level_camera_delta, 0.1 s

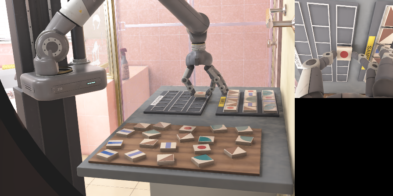R 203 421 1620, 2 100 -1, 96 -2 -28, 43, tips 0 -33 176, 30 106 170, 0 33 178, -30 105 171. Base. Camera 472, -1 26 96, 100 6 0

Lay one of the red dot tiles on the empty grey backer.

R500502500501500499485t500504499i500500500m500493499r500500500 B500500500
